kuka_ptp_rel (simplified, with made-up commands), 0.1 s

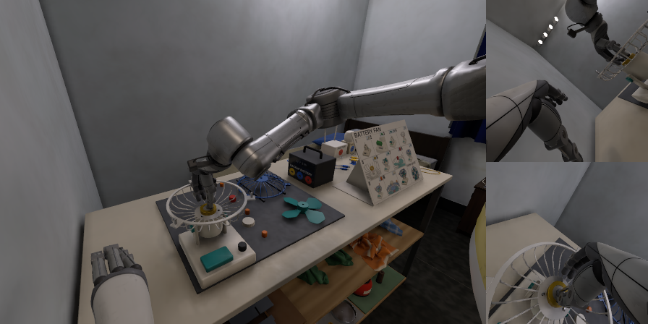R joints 72 33 -83 109 37 -90 109, 642 -18 163, 1 2 -100, 97 -25 1, 36, tips 14 23 135, 25 75 135, 7 75 135, -11 43 71. L joints -15 18 -15 125 -13 -18 14, 543 256 157, 81 -3 -59, -56 28 -78, 104, tips 9 10 133, 25 -112 135, 7 -113 135, -11 -113 131. Torso joints 761. Base. Camera 210 315 507, 60 -70 -39, -76 -65 -1

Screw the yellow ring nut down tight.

R: PTP_REL {A1 0.22, A2 -0.03, A3 0.12, A4 0.10, A5 0.44, A6 -0.37, A7 -0.16}
R: GRIP(55.3)
R: SET_thumb({thumb_x -0.5, thumb_y -1.5, thumb_z -0.4})
R: SET_index({index_x 0.0, index_y 2.0, index_z 0.0})
R: SET_middle({middle_x 0.0, middle_y 2.1, middle_z 0.1})
